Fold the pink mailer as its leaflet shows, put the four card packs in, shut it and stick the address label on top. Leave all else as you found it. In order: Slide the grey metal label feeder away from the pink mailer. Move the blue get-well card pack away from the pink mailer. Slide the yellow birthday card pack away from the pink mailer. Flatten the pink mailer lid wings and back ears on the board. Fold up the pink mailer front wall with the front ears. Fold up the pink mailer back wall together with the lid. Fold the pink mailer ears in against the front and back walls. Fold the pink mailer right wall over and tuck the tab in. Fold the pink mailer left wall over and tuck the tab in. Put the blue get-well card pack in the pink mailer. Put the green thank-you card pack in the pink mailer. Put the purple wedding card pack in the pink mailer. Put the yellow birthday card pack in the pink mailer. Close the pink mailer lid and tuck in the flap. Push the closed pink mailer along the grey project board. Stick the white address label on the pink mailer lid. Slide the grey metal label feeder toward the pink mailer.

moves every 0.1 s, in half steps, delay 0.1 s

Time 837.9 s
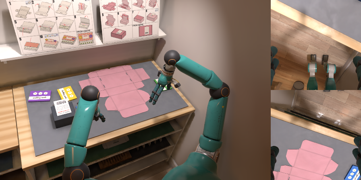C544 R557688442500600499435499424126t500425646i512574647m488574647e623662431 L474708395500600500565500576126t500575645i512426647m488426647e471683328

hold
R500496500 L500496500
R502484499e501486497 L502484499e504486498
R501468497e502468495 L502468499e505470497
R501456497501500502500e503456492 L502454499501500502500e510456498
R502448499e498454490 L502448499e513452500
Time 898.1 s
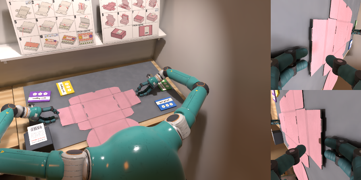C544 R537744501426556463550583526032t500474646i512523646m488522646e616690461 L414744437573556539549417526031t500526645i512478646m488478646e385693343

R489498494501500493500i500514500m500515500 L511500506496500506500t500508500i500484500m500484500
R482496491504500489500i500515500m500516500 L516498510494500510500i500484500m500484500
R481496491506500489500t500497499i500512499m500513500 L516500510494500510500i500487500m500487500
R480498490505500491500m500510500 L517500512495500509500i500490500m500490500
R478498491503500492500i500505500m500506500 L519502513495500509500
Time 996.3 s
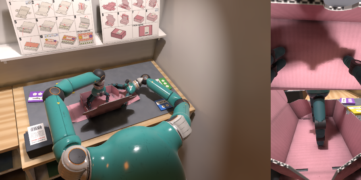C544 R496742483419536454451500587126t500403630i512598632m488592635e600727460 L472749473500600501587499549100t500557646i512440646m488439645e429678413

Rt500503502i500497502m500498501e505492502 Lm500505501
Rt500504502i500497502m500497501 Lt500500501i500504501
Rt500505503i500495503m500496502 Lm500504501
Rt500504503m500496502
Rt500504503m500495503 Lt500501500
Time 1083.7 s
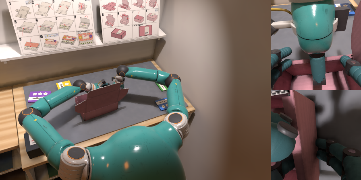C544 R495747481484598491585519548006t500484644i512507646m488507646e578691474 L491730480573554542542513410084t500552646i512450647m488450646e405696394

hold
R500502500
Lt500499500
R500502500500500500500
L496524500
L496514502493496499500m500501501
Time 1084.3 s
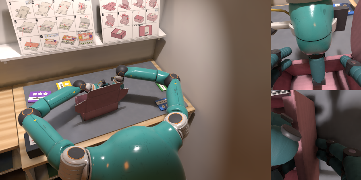C544 R495747481485598491586517548006t500484644i512507645m488507646e577691474 L491731479573554542541513410084t500551645i512450647m488449646e405696394

L498504505494494496500
L499496507496492495500e498488501
L498494505t500499500
L499500503498496496500
L498510501
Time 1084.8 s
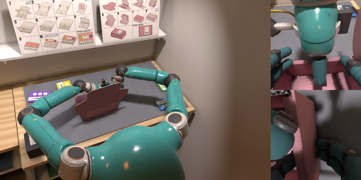C544 R495747481485598491586517549006t500484644i512507645m488507646e577691474 L491730480573553543544511411083t500551645i512450647m488451647e405695394

L496520497
Rt500506498 L495524498m500500499
L495526498
Rt500505498i500497499m500496498 Lm500500499
R498496501497498508500t500502499i500499499m500499499 Lt500500501
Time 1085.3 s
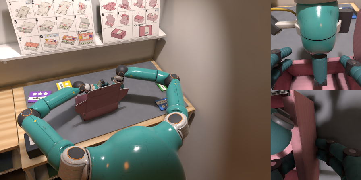C544 R495747481485598491586517548006t500484645i512506645m488507646e577691474 L491730480574551544545511411083t500551645i512450647m488450646e405697393

R496488502492498515500t500499500i500501500m500501500 L497524499
R496482502489498519500t500498500i500502500m500502500 Lt500501501
R496480502489498519500t500499500i500499500m500499500e525496497 Lm500500501
R497472504491498518500t500498500i500500499m500500499
R498460505491500518500t500501500
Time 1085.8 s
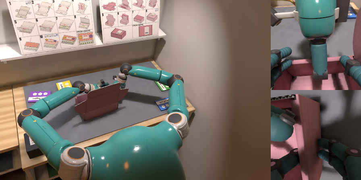C544 R494744480472595483582532548012t500482645i512511647m488511647e582691474 L490730480574551543545511411084t500551646i512450647m488450646e405697393

R501436506490500516500t500503500m500498499
R501420506491500513500i500497499m500497499
R488440497496500506500i500497499m500496499
R474478488503500496500i500498499m500498499
R478508491506500489500t500499500i500505500m500505500
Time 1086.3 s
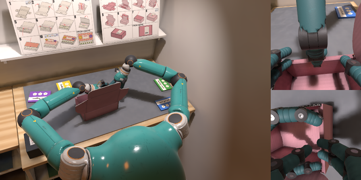C544 R492728480463590478578543546007t500485645i512509645m488510646e586687473 L491731480573551544545513411084t500552646i512450647m488449646e405697393

R489522496506500489500i500506501 Lt500500499
R496526502504500494500t500498501m500506501
R499524503503500496500i500503501
R499522503i500505502m500505502
Rm500507503
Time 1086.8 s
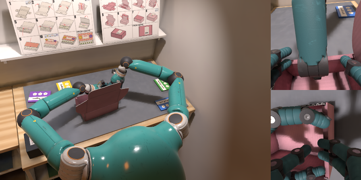C544 R490731479469593482580536548010t500483645i512510644m488510644e581687474 L491731480573552545545513412085t500552645i512450647m488449646e404697393

Ri500508504m500509504 Lm500502501
Ri500509504m500510504
Ri500510504m500511504
Ri500511504m500512504
R499516503i500512505m500513505 L496516500
R502494504497500499500i500512505m500514505 L492492497m500503501
R505470506t500496500i500517504m500518504 L484466494491498500500t500496500i500504500m500506500
R517468512499500498500t500488500i500525501m500526501 L466450485487494501500t500495500i500505500m500504500
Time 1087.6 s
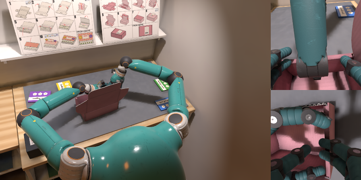C544 R490730479469593482580536548015t500483646i512515647m488515647e580686474 L490731480573553544545512412084t500552645i512450647m488449647e404696393

R529478515501500497500t500480500i500521498m500520498 L450458473479488503500i500505500m500504499
R534490520503500496500t500474500i500519498m500519498 L435476466475484503500t500497500i500504500m500504500
R534494521503500496500t500478500i500514498m500513498 L430488464471482505500e475452461
R534496521503500496500i500508499m500508499 L428492463471482505500t500498500
R534494521502500495500 L428492465471482505500t500501500m500501500
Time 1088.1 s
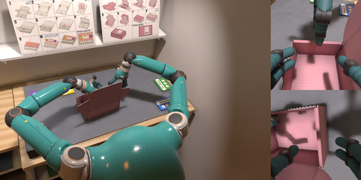C544 R497725484472594483581533548069t500458646i512544647m488544647e584683473 L476722473566562542555497417073t500547645i512456647m488456647e398684384

R534496521502500495500 L427494466469480506500t500497501i500504500m500504500
R534494521503500496500 L425490467470478507500t500494500i500506500m500506500
R534496521503500496500 L426492471473474508500t500499501i500500501m500499501
R534494520502500495500 L429494476475468507500t500512501i500487501m500486501
R534494521502500495500e504496500 L437494483477466508500t500519500i500478500m500478500e495464476
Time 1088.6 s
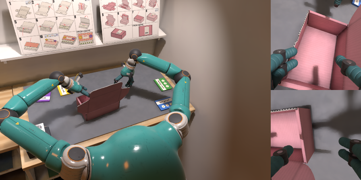C544 R507723489475596485582529549079t500451646i512547647m488548647e590681472 L456720464554576536571481433065t500542645i512460647m488460647e393676374

R534494521503500496500e515486495 L446496488480468509500t500519499i500480499m500481499
R536496521503500496500e517484494 L452498492483468510500t500512499
R538496520503500496500e519490493 L455498493485468509500m500495499
R542498518502500495500e522498494 L455498494486470509500
R545498516504500494500t500496500i500504500m500504500e525496493 L456496496486470509500e503486496
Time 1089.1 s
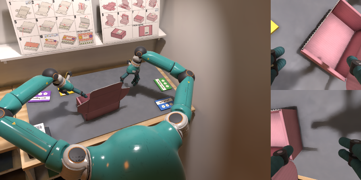C544 R516722495479597487583525549079t500451646i512547647m488548646e595679470 L440719460537586536590477462109t500564646i512438647m488438647e392668369

R552504511504500494500t500488500i500513500m500512500e531500490 L457500494485470509500
R556498511505502496500t500481500i500519500m500520500e539486484 L457488498487470510500
R561514502501502493500t500475498i500525498m500522499 L455506493485470509500t500499500
R560510496504502494500t500476495i500525495m500523495 L453498498487470510500t500503500i500496500m500496500
R559518490504502494500i500517495m500517495 L447506501486470509500t500508501i500489500m500488500
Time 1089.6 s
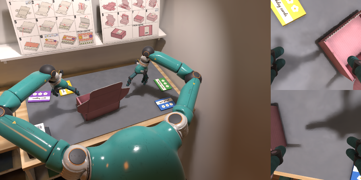C544 R531722498484598490585519549115t500433646i512565647m488566647e604677467 L428718459520592532598482491110t500565646i512437647m488437647e393664369

R558518488504502494500t500493497 L443506507489472510500t500518495i500481495m500481495
R556518487502500495500t500496498 L439514511492478511500
R553518486502500495500 L439518516494484510500t500511495
R555518485502502495500 L441522521497492508500e505504515
R556518487502502495500 L446524526502498508500
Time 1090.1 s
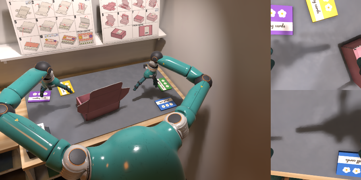C544 R546727495489599494586513549126t500417641i512582642m488582642e616675460 L412721461505596526598490515126t500581641i512419642m488419642e395664372

R556516487502502495500 L448526526503500507500
R556520487502502495500 L450528526503502507500
R556518487504502494500 L451524527505504506500
R556518487504502494500 L450524526505502506500
R556516487502502495500 L450524526505502506500
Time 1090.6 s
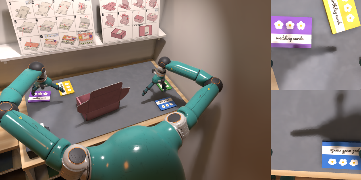C544 R561732491493600496588508547126t500416641i512582642m488582642e626671450 L398728468499596528599496515126t500584640i512418642m488418642e396668376

R556516487502502495500 L451524527504502505500
R555518485502502495500 L451524527503502505500
R555518485502502495500 L450526526503502507500
R555518485502500495500 L450526526505502506500
R551516487502500495500 L454524524505502506500
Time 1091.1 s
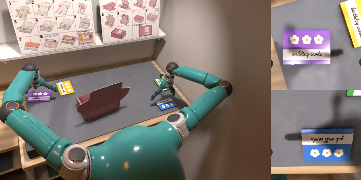C544 R576736487498600499589502545126t500416641i512582642m488582642e633666440 L384734475495595532599501513126t500584640i512418642m488418642e398674383

R532510492 L472514515
L489504505
L498500501
hold
hold
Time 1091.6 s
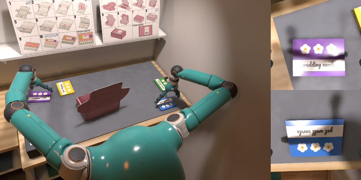C544 R583739485500600500589500545126t500416641i512582642m488582642e636664436 L377738479493594534599503512126t500584640i512418642m488418642e399678386

hold
R498526501502502499500t500501500i500499500m500499500
R498552501502504499500t500502501
R498556501t500506503i500496502m500496502
R498544501t500503502i500498502m500498502
R499524498t500503501i500498501m500498501
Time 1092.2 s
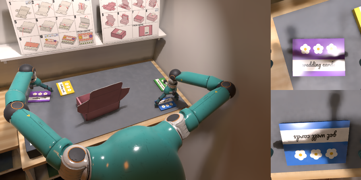C544 R583747486501600500590499544126t500418642i512581642m488581642e635666438 L377738479493594534599503512126t500584640i512418642m488418642e399678386

Rt500499500i500499501
Rt500499500m500499500
Rt500501501i500496502m500496502
Rt500511503i500488503m500490503
R500502500t500513503i500488503
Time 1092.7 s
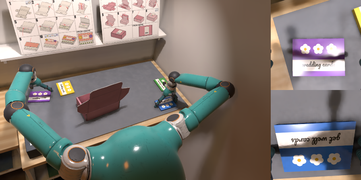C544 R583750486501600500590499544126t500420643i512577645m488577644e635666439 L377737479493594534599503512126t500584640i512418642m488418642e399678386

Ri500492501m500491501
Ri500495500m500494500
Ri500499500m500496500
Rt500498501i500496501m500497501
Rt500504503i500492503m500493503
Rt500509504i500488503m500490503
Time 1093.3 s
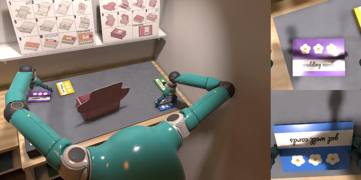C544 R583750486500600500590500544123t500428644i512568646m488567646e635666438 L377738479493594534599503512126t500584640i512418642m488418642e399678386

Ri500491503
R500504500t500515505i500488501m500488501
hold
hold
R500502500t500514504
hold
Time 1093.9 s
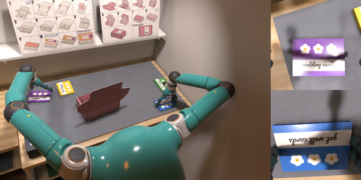C544 R583750486500600500590500544120t500427646i512564647m488564646e635666438 L377738479493594534599503512126t500584640i512418642m488418642e399678386

hold
R500496500
R496466502
R486436504
R455434508
R424450512500496500500
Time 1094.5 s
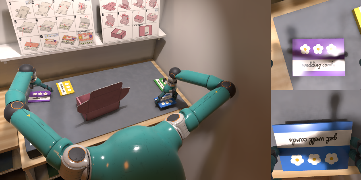C544 R581741486501600501590499544120t500427646i512564647m488564646e635665438 L378737479493594534599503512126t500584640i512418642m488418642e399678386

R406466516
R402474517498496501500
R402478517498494501500e438530569
R401478516500494500500
R399478516500496500500
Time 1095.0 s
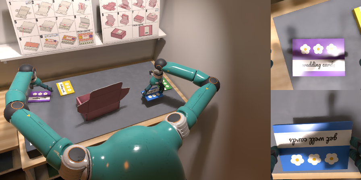C544 R556732490501600500588500548120t500427646i512564647m488564646e623674454 L378738479493594534599503512126t500584640i512418642m488418642e399678386

R401480516500496500500
R401478516500494500500
R401478516501494502500
R400480512501496502500
R399482506500496500500
